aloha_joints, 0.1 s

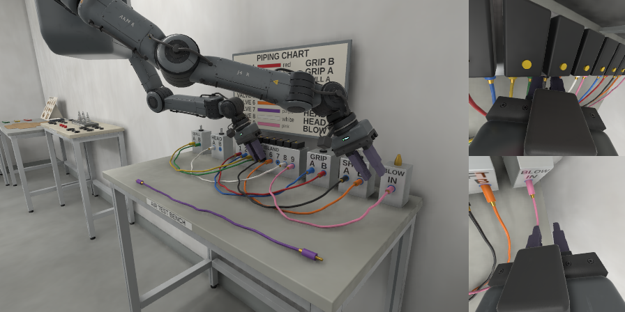R joints 47 17 -16 34 -10 -49 -26, 750 -427 120, 49 -25 -83, 51 -69 51, 26. L joints 17 -1 -38 77 -2 -64 83, 544 -34 64, 44 -17 -88, 56 -71 42, 19. Torso joints 606. Base. Camera 355 -1030 344, 9 96 -26, 99 -10 -3
[0.295, -0.024, -0.664, 1.341, -0.030, -1.114, 1.442, 0.20, 0.826, 0.304, -0.284, 0.595, -0.174, -0.849, -0.453, 0.28, 0.606, 0.000, 0.000, 0.000]

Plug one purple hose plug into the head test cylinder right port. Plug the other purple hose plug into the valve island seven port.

[0.263, -0.015, -0.706, 1.457, 0.056, -1.257, 1.491, 0.28, 0.757, 0.316, -0.235, 0.691, -0.142, -0.918, -0.376, 0.28, 0.606, 0.000, 0.000, 0.000]
